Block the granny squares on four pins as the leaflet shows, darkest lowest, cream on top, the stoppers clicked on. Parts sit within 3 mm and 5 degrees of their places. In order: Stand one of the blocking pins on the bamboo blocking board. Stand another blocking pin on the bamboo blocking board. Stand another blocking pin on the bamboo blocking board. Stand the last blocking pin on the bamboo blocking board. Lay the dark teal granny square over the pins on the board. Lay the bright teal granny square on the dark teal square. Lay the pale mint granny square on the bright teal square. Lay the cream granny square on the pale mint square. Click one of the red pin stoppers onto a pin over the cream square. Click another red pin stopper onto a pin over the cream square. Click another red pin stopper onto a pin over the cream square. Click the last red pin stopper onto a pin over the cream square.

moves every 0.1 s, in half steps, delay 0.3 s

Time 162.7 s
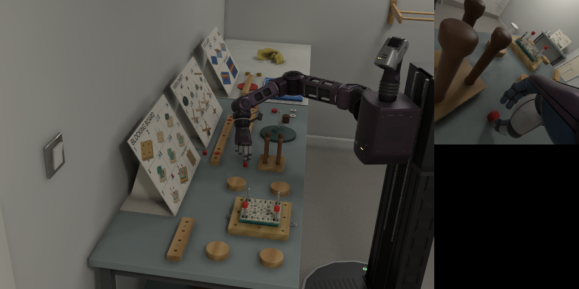C527 R531739704501600500511500401024t513522604i520559605m505559605r492534555l482533550e580682763

R502504498i500501500m500501500r499500500
Rr499500500
hold
hold
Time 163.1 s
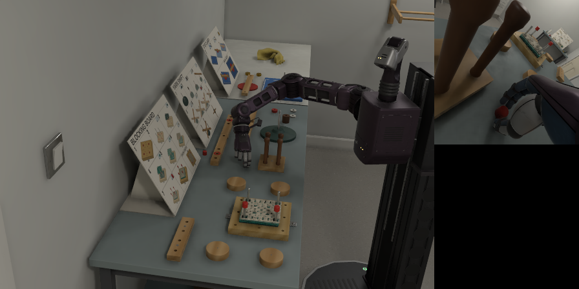C527 R531744704500600500511500401024t513521604i520558605m506558605r492534556l482533550e579684762

Rt500504500i500496500m500496500
hold
Rt500504500i500496500m500496500
Rt500504500i500495500m500495500
hold
Rt500503500i500495500m500495500
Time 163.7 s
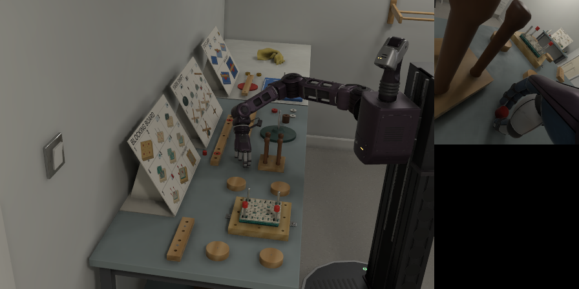C527 R531745704500600500511500401021t513522604i520556605m506556605r491534556l482533550e579684762

Rt500499500i500495500m499500500
Rt500501500i500499500m499499500
Rt500507498i499499499m500498499r500500499l500500499
Rt501510498i499498499m500496499r500500497l500500498
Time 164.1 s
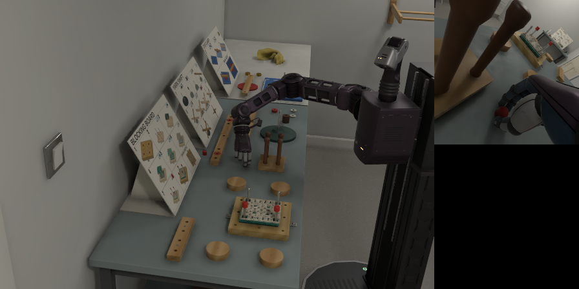C527 R531745704500600500511500401014t513525605i520551605m506552605r491534556l482533550e579684762

R502490498t500505499i500499499m500498499
R502472498t500505499i500497499l501500498
R502448492m500497499r500500498l501500498
R507428478t501506498i499496499m500496498r500500498
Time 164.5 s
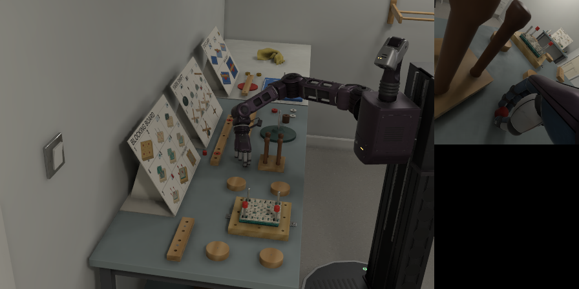C527 R531745704500600500511500401012t513526604i520551605m505551605r491534555l482533549e579684762

R514426453r500500498l500500498
R524440423t501507498m500496499r500501498
R529458401l500501499e476470467
R531470391500500500500e468468452
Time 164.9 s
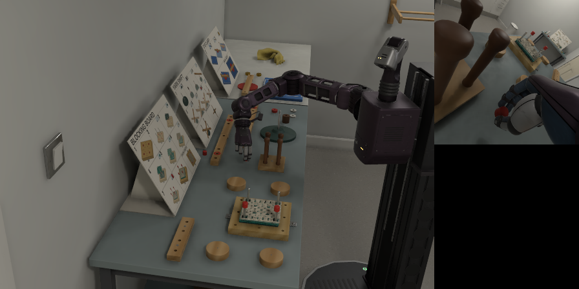C527 R532735702500600500510500401012t513526604i520551605m505551605r491533552l482533547e579680763

R531476387
R533478387t500508498r500501498l500501499
R531476387i499496499m500496498
R531478387l500501499e469474428
